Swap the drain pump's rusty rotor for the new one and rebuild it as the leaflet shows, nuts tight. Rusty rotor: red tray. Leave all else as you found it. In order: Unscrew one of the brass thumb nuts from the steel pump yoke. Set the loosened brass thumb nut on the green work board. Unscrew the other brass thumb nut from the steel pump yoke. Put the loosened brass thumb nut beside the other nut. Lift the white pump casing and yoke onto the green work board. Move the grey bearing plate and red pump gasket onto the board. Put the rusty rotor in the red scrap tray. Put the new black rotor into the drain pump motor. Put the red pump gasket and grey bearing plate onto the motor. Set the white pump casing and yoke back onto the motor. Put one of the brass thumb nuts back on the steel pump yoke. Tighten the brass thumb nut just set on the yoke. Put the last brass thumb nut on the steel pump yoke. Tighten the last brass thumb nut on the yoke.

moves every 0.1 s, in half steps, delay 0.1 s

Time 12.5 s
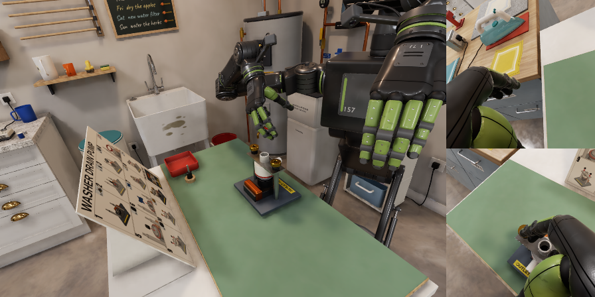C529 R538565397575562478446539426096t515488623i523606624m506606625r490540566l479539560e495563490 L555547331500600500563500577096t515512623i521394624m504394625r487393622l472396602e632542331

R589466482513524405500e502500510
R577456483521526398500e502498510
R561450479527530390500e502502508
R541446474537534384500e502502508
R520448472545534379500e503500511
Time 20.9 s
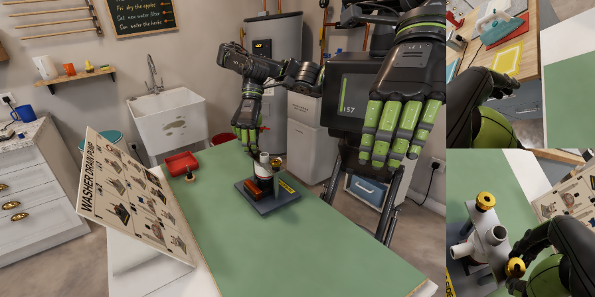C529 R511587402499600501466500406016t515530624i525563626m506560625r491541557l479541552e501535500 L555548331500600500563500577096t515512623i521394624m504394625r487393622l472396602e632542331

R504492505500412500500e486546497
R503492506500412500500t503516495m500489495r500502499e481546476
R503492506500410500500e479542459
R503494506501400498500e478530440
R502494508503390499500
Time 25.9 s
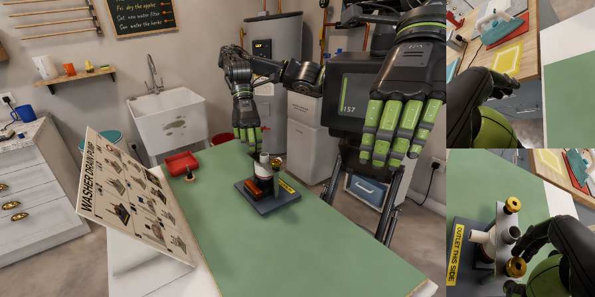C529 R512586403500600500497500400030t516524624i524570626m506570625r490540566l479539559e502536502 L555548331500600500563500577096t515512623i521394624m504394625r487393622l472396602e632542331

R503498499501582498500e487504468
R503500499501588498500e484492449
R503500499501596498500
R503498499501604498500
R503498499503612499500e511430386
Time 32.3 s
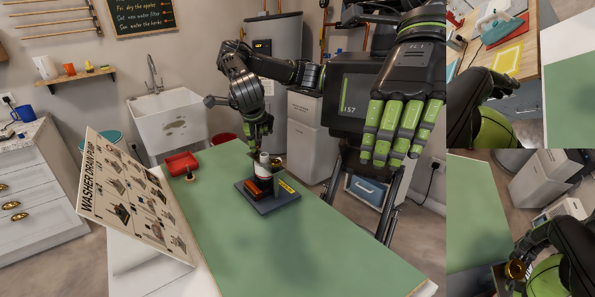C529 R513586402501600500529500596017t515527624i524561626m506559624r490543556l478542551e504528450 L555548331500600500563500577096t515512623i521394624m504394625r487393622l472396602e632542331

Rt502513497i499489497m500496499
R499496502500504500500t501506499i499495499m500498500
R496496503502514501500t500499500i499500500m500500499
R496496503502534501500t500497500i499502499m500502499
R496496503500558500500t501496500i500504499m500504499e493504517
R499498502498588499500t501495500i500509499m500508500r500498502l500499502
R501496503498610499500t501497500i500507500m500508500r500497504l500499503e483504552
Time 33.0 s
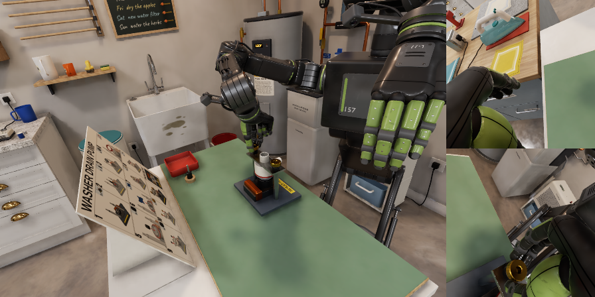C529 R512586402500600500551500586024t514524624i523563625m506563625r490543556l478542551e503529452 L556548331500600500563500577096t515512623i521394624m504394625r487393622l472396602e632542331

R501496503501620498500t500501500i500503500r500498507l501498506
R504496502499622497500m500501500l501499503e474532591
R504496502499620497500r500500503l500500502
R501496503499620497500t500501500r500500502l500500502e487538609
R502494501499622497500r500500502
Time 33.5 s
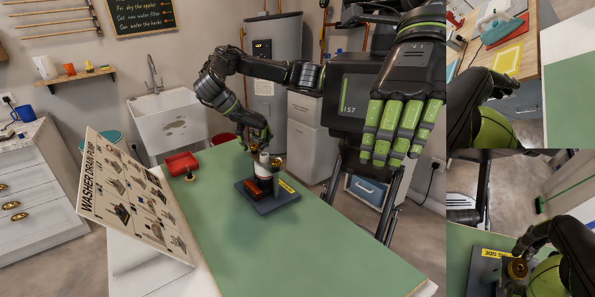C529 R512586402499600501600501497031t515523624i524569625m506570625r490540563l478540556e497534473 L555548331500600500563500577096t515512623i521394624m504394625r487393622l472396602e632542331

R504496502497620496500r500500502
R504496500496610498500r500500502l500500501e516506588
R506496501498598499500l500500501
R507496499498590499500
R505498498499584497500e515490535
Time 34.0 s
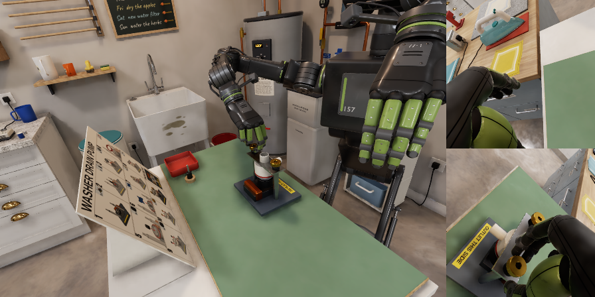C529 R512586403499600501548501412031t515524624i524570625m506570625r490540566l478540558e500538497 L555547331500600500563500577096t515512623i521394624m504394625r487393622l472396602e632542331

R504496500499578497500l501499501
R506496501501578498500e503496504
R506498501500580500500e493506487
R503500499500582500500e487506470
R503498499501588498500e486490449
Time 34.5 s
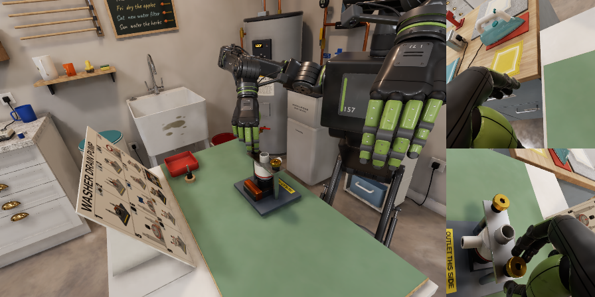C529 R512586403500600501474501403030t515524624i524570625m506569625r490540566l479539559e501537501 L555548331500600500563500577096t515512623i521394624m504394625r487393622l472396602e632542331

R503500499501596498500
R503500499501604498500
R503498499501612498500e510432388
R503498499503620499500
R503498499503622499500
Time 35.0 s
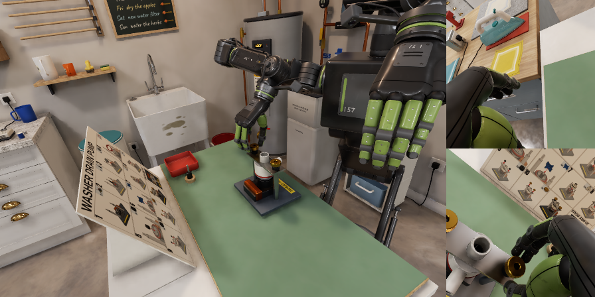C529 R512586403501600499404500472030t515524624i524570625m506569625r490540566l479539559e501524475 L555547331500600500563500577096t515512623i521394624m504394625r487393622l472396602e632542331

R504500500504622497500e532460390
R504500502504622497500e544454406
R503498504503622499500e547456421
R504498502503622499500e542468434
R502498501501610498500e541472449
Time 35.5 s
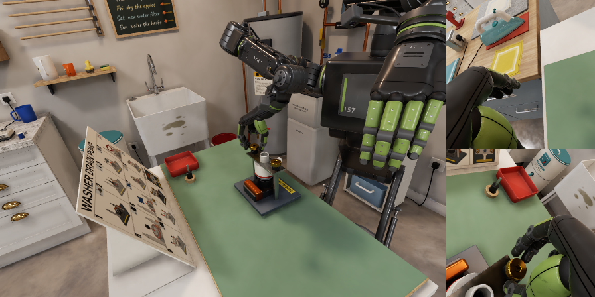C529 R512586403500600500425500566030t515524624i524570625m506569625r490540566l479539559e509515455 L555548331500600500563500577096t515512623i521394624m504394625r487393622l472396602e632542331

R500498500500566500500
R500496500500522500500
hold
hold
hold
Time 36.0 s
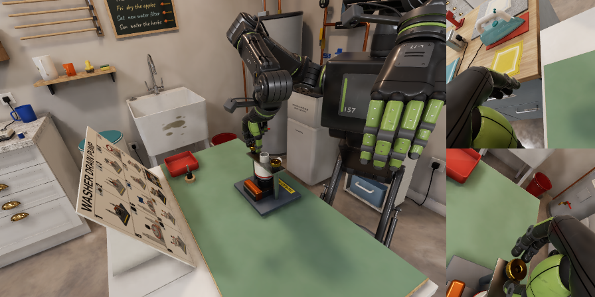C529 R512586402500600501468499595030t515524624i524570625m506569625r490540566l479539559e515512448 L555548331500600500563500577096t515512623i521394624m504394625r487393622l472396602e632542331

Ri500499500
R502498501500498500500t500504500i500495500m500496500
R501498503500496500500
R503498504500494500500t500504500i500495500m500496500
R503498504500494500500t500499500i500495500m500496500e504494500
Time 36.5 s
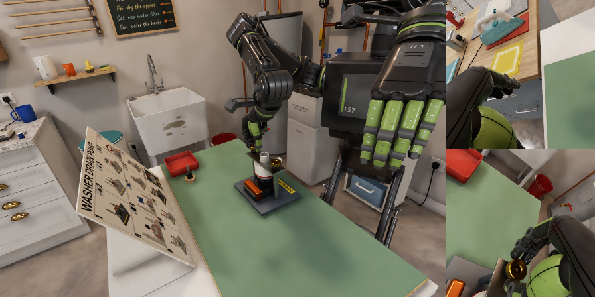C529 R512586402500600501465499594024t515526624i524564625m506566625r490540566l479539559e515512448 L555548331500600500563500577096t515512623i521394624m504394625r487393622l472396602e632542331

R501498503500492500500i500495500m501496500
R502498501500488500500i500495500m501496500
R502498501499472502500i500500499m500496500
R502498501497450501500i500500499m500496500
R503498499497418501500t500502500i500497499m499500500
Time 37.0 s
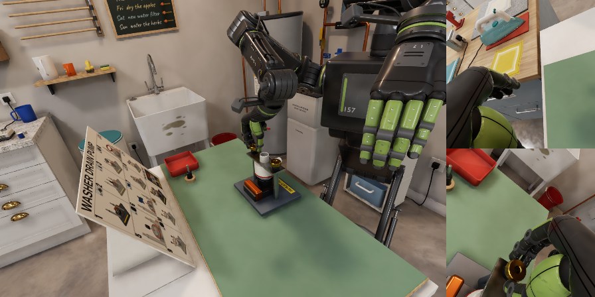C529 R512586403500600500450499587022t515525624i524562626m506560625r490540566l479539559e515510449 L555548331500600500563500577096t515512623i521394624m504394625r487393622l472396602e632542331

R503498499499392502500t501508499i499493499m500499499r500500499l500500499e488492552
R503496499499382502500t501513497i499491498m500496498r500500497l500500497
R504496500499378502500t501514496i498489497m500494497e463524589
R504496500499378502500r500500497l501500497
R504496502499380502500r500500497
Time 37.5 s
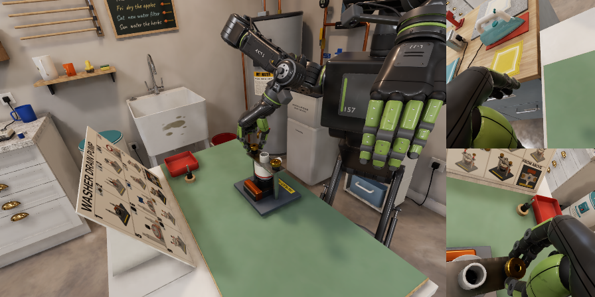C529 R512586402500600501400500504018t515529624i525563626m506560625r490540564l479539557e510511466 L555548331500600500563500577096t515512623i521394624m504394625r487393622l472396602e632542331

R506494501497384501500t500511497r500500497l501501498
R506494501497388501500r500500497l500500498
R506494501496396503500e487572595
R507492504496406503500i497488496r500500497l500500498
R507492504499410502500
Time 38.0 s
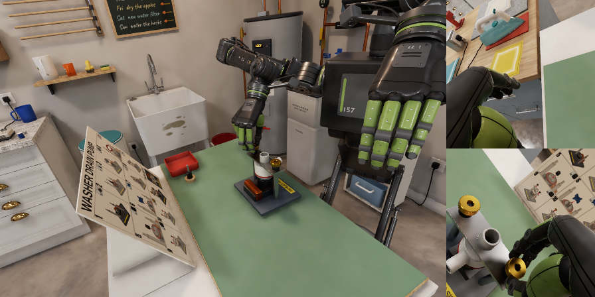C529 R511586402500600501444500417018t515529624i525563626m506561625r490540560l479539554e502529494 L555548331500600500563500577096t515512623i521394624m504394625r487393622l472396602e632542331

R505492503499412502500
R504492502497414501500t501509498i498486496m500492497r499501499l500501499e490550515
R503492504498414499500e485548494
R502492505500410500500e481544476
R502494505500408500500r500501499l500501499e481532460
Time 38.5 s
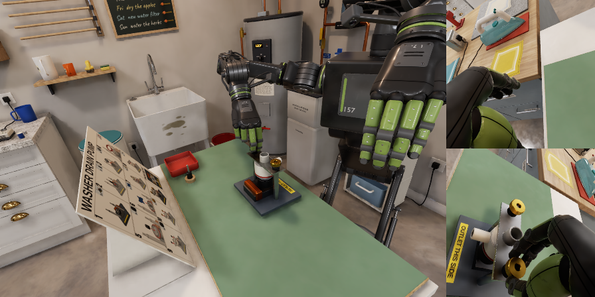C529 R512586402499600501522501402018t515530624i525564627m506561626r490541557l479541552e500542501 L555548331500600500563500577096t515512623i521394624m504394625r487393622l472396602e632542331

R502494505500402500500
R502494505500392500500
R502496505502386501500m500491496r500502499
R502496505502380501500e489494394
R501496507502378501500
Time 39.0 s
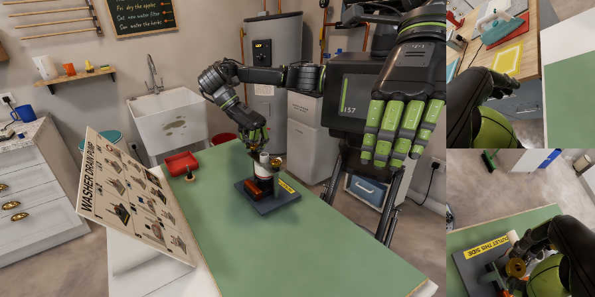C529 R512586402499600500593501464018t514530624i525563627m506562626r490542556l478541551e495547484 L556548331500600500563500577096t515512623i521394624m504394625r487393622l472396602e632542331

R501496507502378501500e505490389
R501498507502382501500
R499498506504388502500t504510497i497489496e520470413
R499498506503386504500e534424428
R498498504501382503500e547398437
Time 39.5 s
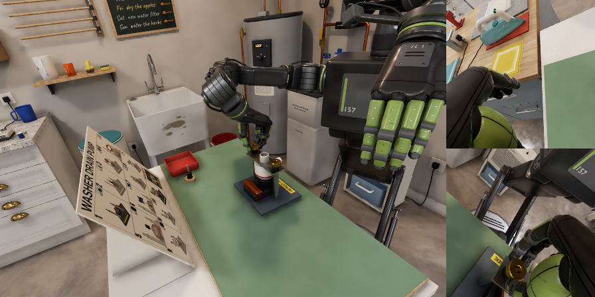C529 R513586402500600499576500565018t514528624i524561626m506560625r490543556l478541551e496543459 L556547331500600500563500577096t515512623i521394624m504394625r487393622l472396602e632542331

R497498505504402502500t503512497m500494497e542422455
R496496503504448502500
R496498503
hold
hold
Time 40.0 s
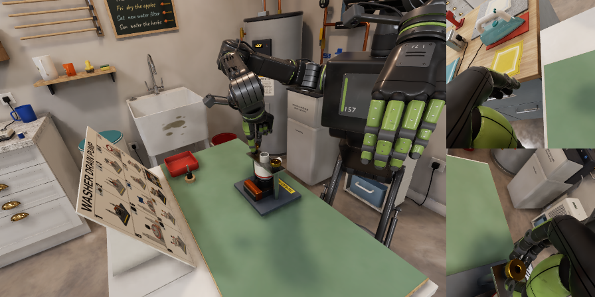C529 R512586402500600500529500596018t515527624i524561626m506559625r490543556l478541551e504528450 L556548331500600500563500577096t515512623i521394624m504394625r487393622l472396602e632542331

R501498503500500500500
hold
hold
hold
R502498501500500500500
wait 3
R499498502500506500500t501510498i499492498m500497499
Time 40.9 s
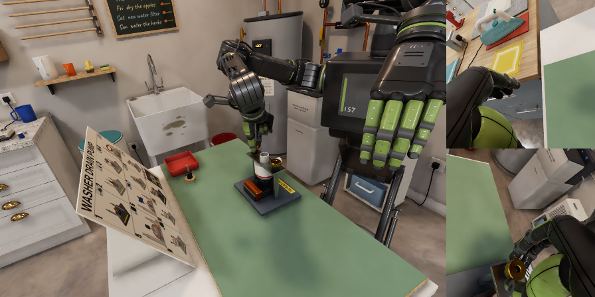C529 R513586402501600500528500596018t515527624i524561626m506559625r490543556l478541551e504528450 L555548331500600500563500577096t515512623i521394624m504394625r487393622l472396602e632542331

R496498503500514500500t500503499i500497499m500499499
R496498503500534500500t500499500i500501500m500501500
R498498504502558501500t501497500i499503500m500503500e494502515
R499498502500588500500t501495500i499505500m500504500
R499496502498610499500t501495500i500508499m500508499r500498504l500500503e484504555
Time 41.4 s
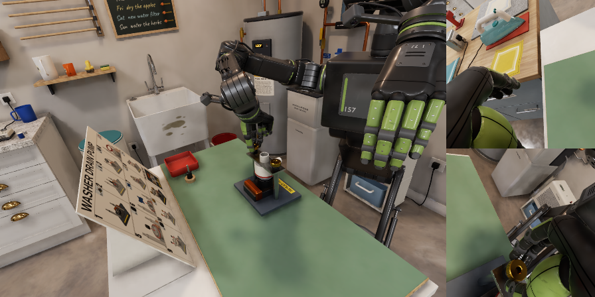C529 R512586402500600500551500586022t514525624i524563626m506562625r490543556l478541551e503529452 L556548331500600500563500577096t515512623i521394624m504394625r487393622l472396602e632542331

R501496503499622497500t501499500i500505499m500508499r500499503l500499503
R503494504499622497500t500502500m501506500r500498507l501498506e473534592
R504494502499622497500m500501501r500500504l500499504
R502496501499624497500r500500504l500500503e485542608
R502496501499622497500m500498500r500500502l500500502
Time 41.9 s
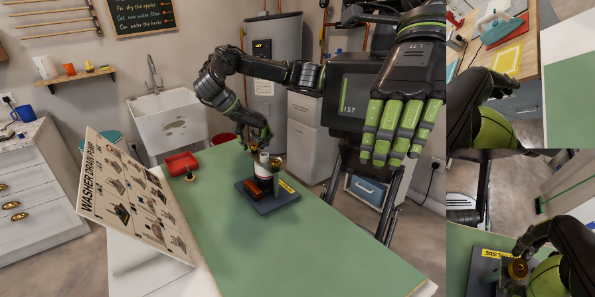C529 R512586403499600501600501497032t515524624i524570625m506571625r490541562l478540556e497534473 L555547331500600500563500577096t515512623i521394624m504394625r487393622l472396602e632542331

R504496502497618496500r500500502e510516603
R504494500497608496500
R507494499497598496500r500499501l501500501
R505496498498592499500r500499501e518492551
R504496500498584499500
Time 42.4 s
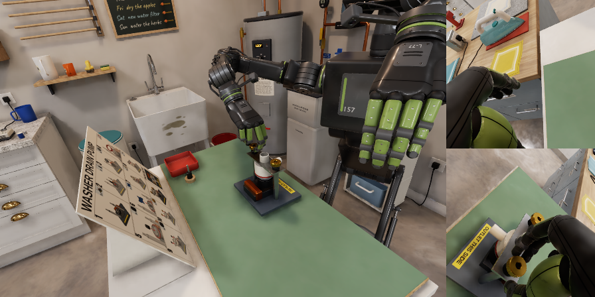C529 R512586403500600501548501412030t515524624i524570625m506570625r490541565l478540559e500538497 L555547331500600500563500577096t515512623i521394624m504394625r487393622l472396602e632542331

R506496501499578497500l500499501
R506498501501578498500e503496504
R504500500501580498500e494504486
R503500499501582498500e487506470
R503498499501586498500e486490449
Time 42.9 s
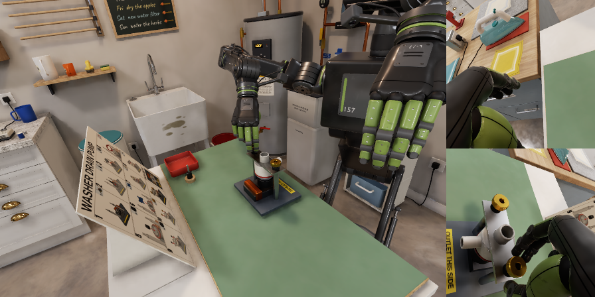C529 R512586403500600501474501403030t515524624i524570625m506569625r490540566l479539560e501537501 L555548331500600500563500577096t515512623i521394624m504394625r487393622l472396602e632542331

R503498499501596498500
R504498500501606498500
R504500500503612499500e510434385
R503500499503618499500
R503500499503622499500e525450377
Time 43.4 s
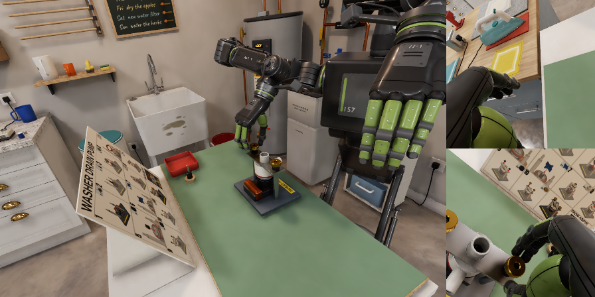C529 R512586403501600500408501461030t515524624i524570625m506569625r490540566l479539560e500527481 L555548331500600500563500577096t515512623i521394624m504394625r487393622l472396602e632542331

R503500499504622497500e535456389
R502498501504622497500e540460404
R503498504503622499500e545460420
R503498504503622499500e545466433
R502498501501610498500e542472448
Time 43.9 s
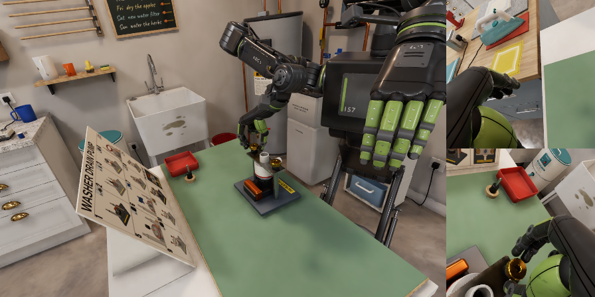C529 R512586402500600500425500566030t515524624i524570625m506569625r490540566l479539560e509515455 L555548331500600500563500577096t515512623i521394624m504394625r487393622l472396602e632542331

R501496498500566500500
R502496501500522500500
hold
hold
hold
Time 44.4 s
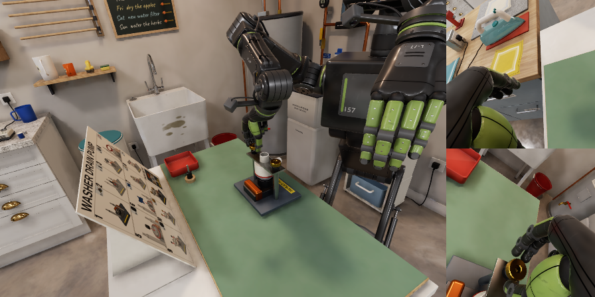C529 R512586402500600500468500595030t515524624i524570625m506569625r490540566l479539560e515511448 L555547331500600500563500577096t515512623i521394624m504394625r487393622l472396602e632542331

hold
R502498501500498500500t500504500i500496500m500496500
R502498501500496500500
R502498501500494500500m500496500
R501498503500494500500t500498500i500496500m500496500
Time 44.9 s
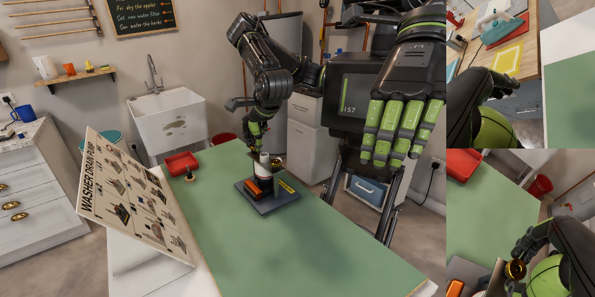C529 R512586402500600501466500594024t515527624i524566625m506566625r490540566l479539560e515511448 L555548331500600500563500577096t515512623i521394624m504394625r487393622l472396602e632542331

R501498503500492500500t500498500m500496500
R501498503500488500500i500496500m500496500
R502498501499472502500i500496500m500496500e503492506
R502498501499450502500i500501500m500495500
R504498502499418502500t500504500i500499500m500499500
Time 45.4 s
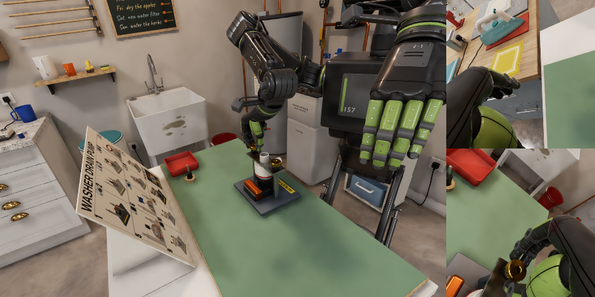C529 R512586403500600501445499583022t515525624i524563626m506560626r490540566l479539560e515510450 L555547331500600500563500577096t515512623i521394624m504394625r487393622l472396602e632542331

R502498501497394501500t501509498i499496499m500497498r500500498l500501498e487494554
R503498499499382502500t501514497i499493498m500496497r500500497l501500497
R503496499499380502500t501513497i499492498m500494497r500500497l501500497
R503496499499378502500i499492497r500500497l501501497e452548606
R503496499499380502500t500510497r500500497l501500497
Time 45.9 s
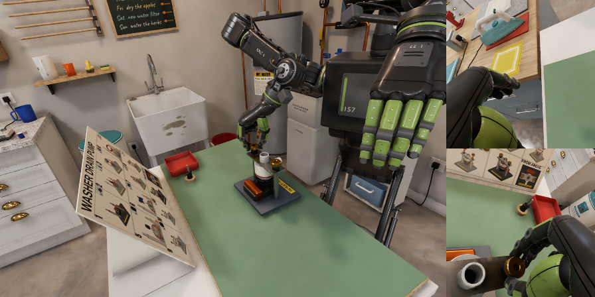C529 R512586403500600501400500504018t516529624i524564626m506560625r490540563l479539557e510511465 L555547331500600500563500577096t515512623i521394624m504394625r487393622l472396602e632542331

R504494500497384501500i498491497r500500497l500500498
R507494499497390501500r500500497l500500498e479574611
R507492499497396501500r500501497l500500498
R507492499499406502500
R509492500497412501500t501508498i499490497l500501498
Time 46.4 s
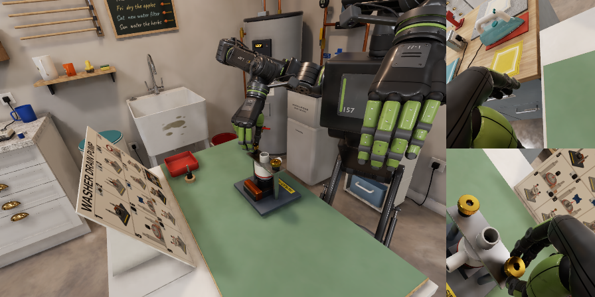C529 R511586402500600501444501417018t515530623i524565626m506561625r491540558l479539553e502529494 L555548331500600500563500577096t515512623i521394624m504394625r487393622l472396602e632542331

R508492502497412501500r499501499
R506492501497414501500e491546516
R505492503500414500500m500492496r499501499l500501499e487540495
R504492505501412498500r500501499e482540474
R504494505501408498500e478542456
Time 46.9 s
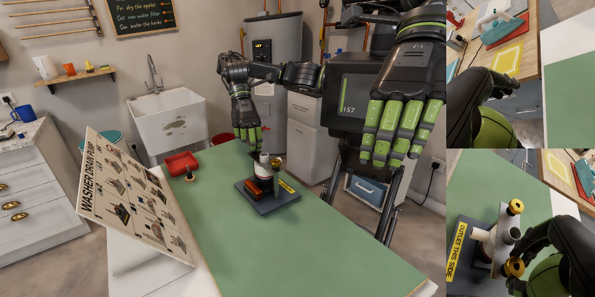C529 R511586402498600501522501402018t515530623i524565626m506561625r490542557l478541551e500542501 L555548331500600500563500577096t515512623i521394624m504394625r487393622l472396602e632542331

R506494506501398498500r500501499l500501500e476534435
R505494507501388498500
R505496507503380499500i498489497
R505496507503378499500
R504496509503378499500m499491496e498488385
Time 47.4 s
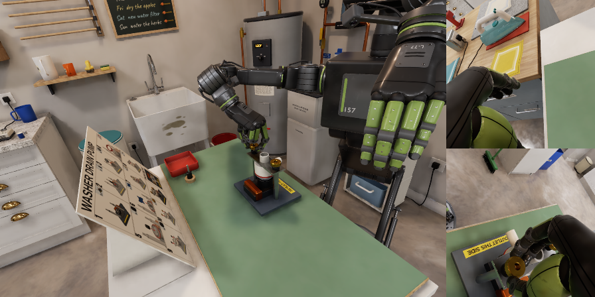C529 R512586401499600499594501466018t514530623i524565626m507562625r490543556l478542551e494549484 L556548331500600500563500577096t515512623i521394624m504394625r487393622l472396602e632542331

R501496510502378501500e507480390
R500496509504388502500t503508498i499491497e512488402
R500498509504400502500e517474423
R498498508504404502500e529430438
R499498506504396502500t503510498m500494498e545394442
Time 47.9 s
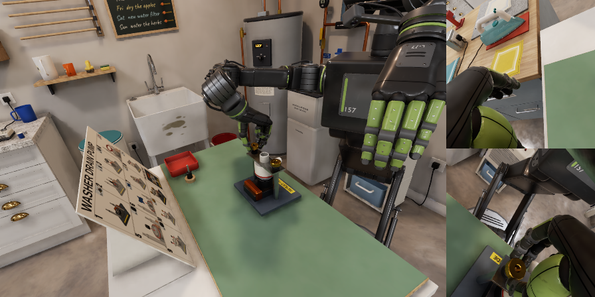C529 R513586402500600498572501569018t514528624i524562625m505560624r490543556l478542551e498540456 L556548331500600500563500577096t515512623i521394624m504394625r487393622l472396602e632542331

R497498505504394502500e547406450
R495498504504432502500e530448473
R495498504504474502500
hold
hold
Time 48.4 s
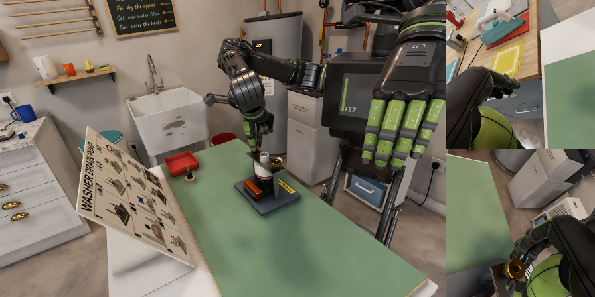C529 R513585402500600500529500596018t514528624i524562625m505559625r490543556l478542551e504527450 L556548331500600500563500577096t515512623i521394624m504394625r487393622l472396602e632542331

R499498502500500500500
hold
hold
hold
R498498504502506501500t502509498i499494498m500496498
R495498504502516501500t501504499i500497499m500498499
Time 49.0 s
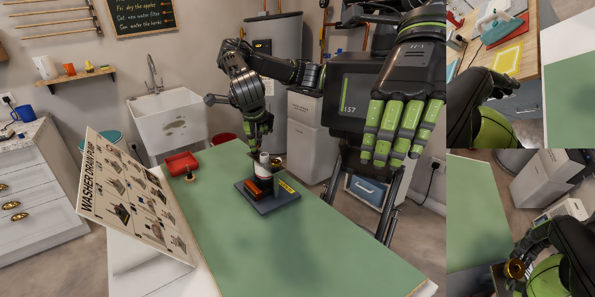C529 R513585402500600499528501596018t515528624i524562625m505559625r490543556l478542551e504527450 L556548331500600500563500577096t515512623i521394624m504394625r487393622l472396602e632542331

R495498504503536499500t500499500i500501500m500501500
R496498503501560498500t501497500i500503500m500502500e492506514
R496498503501588498500t502495500i500505500m500504500
R498498504501610498500t501497500e484504551
R501498503502618496500t500499500e478518570
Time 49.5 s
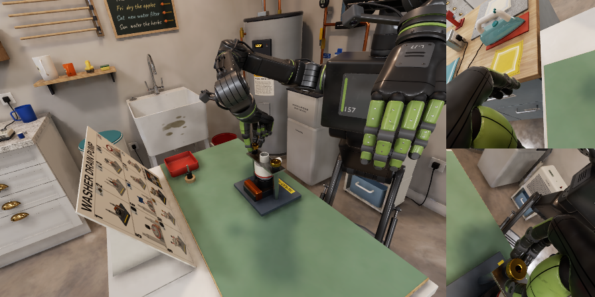C529 R512585402499600499565501576025t515525624i524565625m505564626r490543556l478542551e502528454 L556548331500600500563500577096t515512623i521394624m504394625r487393622l472396602e632542331

R501494503502620496500t500501500e473536588
R503494504502620496500m500499499e474548599
R504494502499620497500m500498499
R502496501499622497500
R502496501500620496500m500497499e511508601
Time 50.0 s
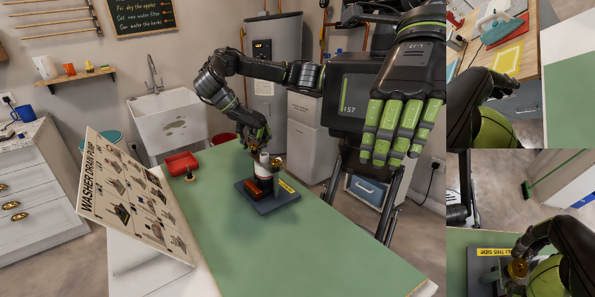C529 R512586402498600500598502480028t515524624i524568625m505566625r490543556l478542551e497536478 L555547331500600500563500577096t515512623i521394624m504394625r487393622l472396602e632542331

R504496502498612495500
R504496502498604495500m500496499
R504496500498596495500e518494555
R504496500500586496500m500497499
R504496500500580496500m500497499
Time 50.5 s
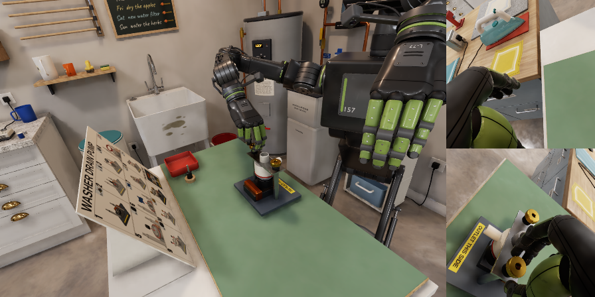C529 R512586402499600500537500407027t515524624i524568625m505565625r490543556l478542551e501537499 L555547331500600500563500577096t515512623i521394624m504394625r487393622l472396602e632542331

R505498503501580498500e505494507
R505500503501580498500e496506491
R504500502501582498500e489508474
R502500501501588498500e484500453
R502500501503596499500e482488427
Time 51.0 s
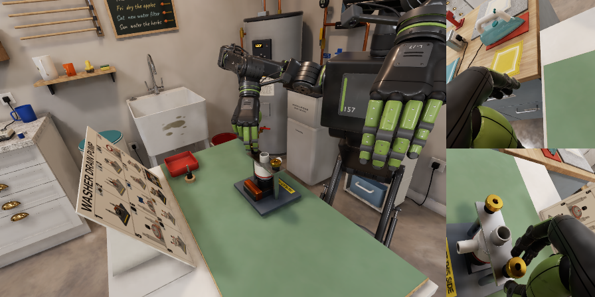C529 R512585403500600500464500407027t515524624i524568625m505565625r490543556l478542551e501536500 L555548331500600500563500577096t515512623i521394624m504394625r487393622l472396602e632542331

R504500500503604499500
R505500498503612499500
R503500499503594499500e512442402
R504500502503552499500
R503498504m499500500
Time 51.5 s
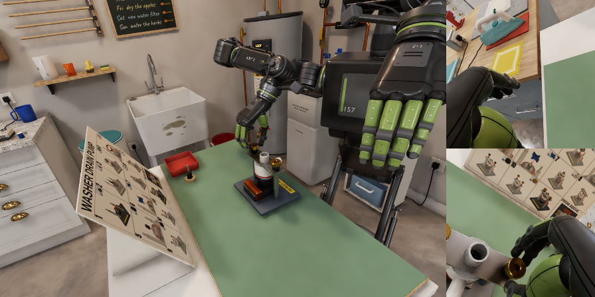C529 R512585402500600500403500475026t515524624i524568625m505564624r490543556l478542551e501526476 L555548331500600500563500577096t515512623i521394624m504394625r487393622l472396602e632542331

R503498504502502501500
hold
Rm501503500r500500501l500500501
Rt500504501i500496501m502497501r500498510l501497509
R503498499500496500500m502497501
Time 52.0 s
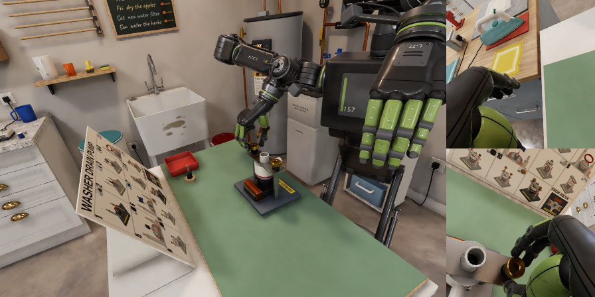C529 R512585403500600500402500478027t515524624i524568625m505564624r490543556l478542551e501525475 L555547331500600500563500577096t515512623i521394624m504394625r487393622l472396602e632542331

R502498501500494500500t500505500i500495500
R504498502500494500500t500506500i500495500m500501500
R504498502500494500500t500506499i499496499m500497499
R504498502500492500500t501510497i499494498m500494498r500500497l500500497
R504498502500482500500t501510496i498493497m500493497l501500497
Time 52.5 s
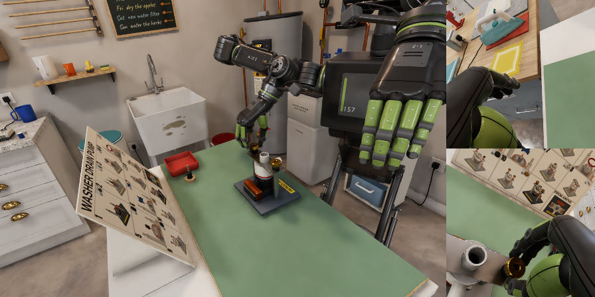C529 R512585402500600500403500474021t515528625i524564626m506564626r490541566l479539560e500526477 L555548331500600500563500577096t515512623i521394624m504394625r487393622l472396602e632542331

R504498502500464500500t500510497r500500497
R504496500499440502500t500510497r500500497l501501497
R504494500499416502500t500512497i499492498e495546581
R504494500497402501500t500513497i499491498m499493498r500500497l500500498
R504494500497402501500r500501497l500500498
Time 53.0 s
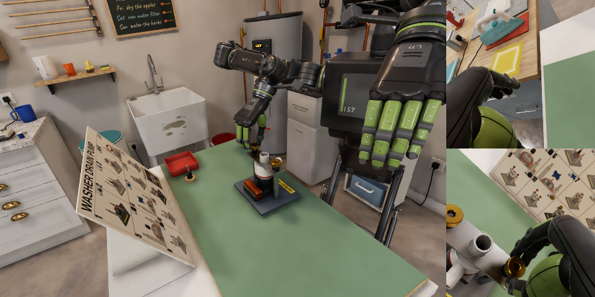C529 R511586402500600501423501436019t515530624i523565626m507562625r490541561l479540555e499533489 L555548331500600500563500577096t515512623i521394624m504394625r487393622l472396602e632542331

R504494500497406501500i499490497l500500498
R504494500499408502500i499489497r500501497l500501498e504526534
R504494500497412501500m500492497l500501498
R505494503497412501500
R504494502499410502500r500501499l500501499e485530476
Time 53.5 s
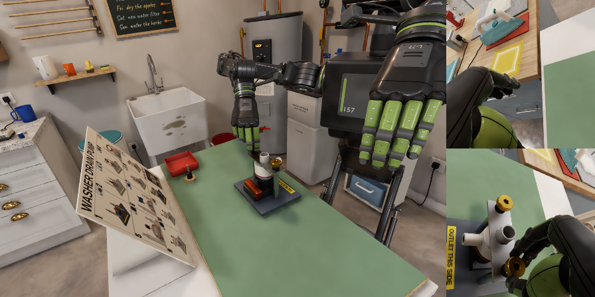C529 R511586402500600501499501400018t515530624i524565626m506562626r490542557l478541552e500543501 L555548331500600500563500577096t515512623i521394624m504394625r487393622l472396602e632542331

R504494502499406502500e479536455
R504496505500398500500
R504496505500390500500
R504496505502384501500
R503496506502382501500e491494395
